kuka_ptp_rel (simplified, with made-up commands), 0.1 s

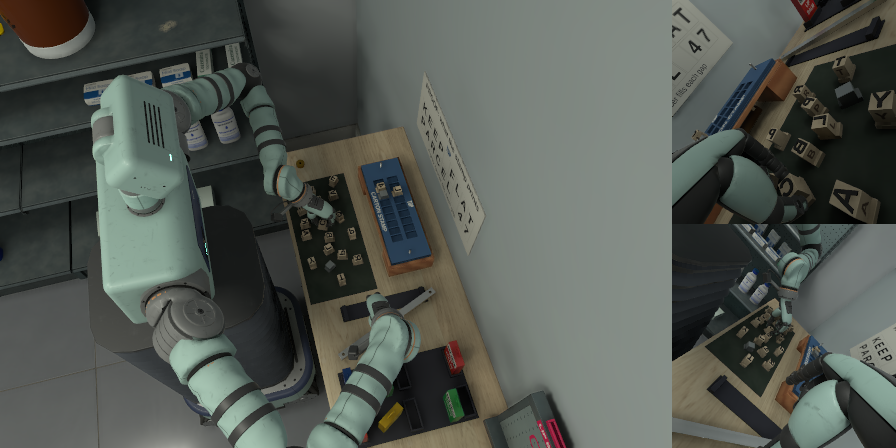R joints 57 84 -60 116 133 -62 -35, 398 -234 178, 0 0 -100, 9 100 0, 60, tips 13 -11 103, 13 88 104, 5 36 63. L joints 46 51 -79 128 37 -81 96, 352 96 22, 0 0 -100, -91 42 0, 7, tips 13 -25 104, 13 -52 105, 5 -37 60. Torso joints 281. Base. Camera 276 -570 1321, 7 45 -89, 97 -24 -4

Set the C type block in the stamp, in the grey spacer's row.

R: GRIP(60.1)
L: PTP_REL {A1 0.54, A2 0.34, A3 0.57, A4 1.06, A5 1.40, A6 -1.11, A7 0.27}
L: GRIP(0.0)
L: SET_middle({middle_x 0.0, middle_y -0.1, middle_z -1.2})
